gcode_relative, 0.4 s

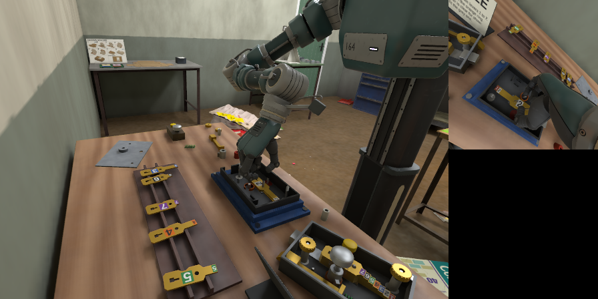R 323 69 47, -20 -1 -98, 91 36 -19, 15, tips 17 25 106, 18 65 107, 6 44 74, -10 41 65, -21 39 59. Base. Camera 508 532 361, -17 -88 -45, -98 17 4

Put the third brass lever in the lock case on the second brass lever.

G91 G1 X53.1 Y-27.3 Z13.5 A0.0 B-2.6 C21.7 S9.3
M100 (thumb) 0.1 4.1 0.1
M100 (index) -0.3 -1.5 -0.1
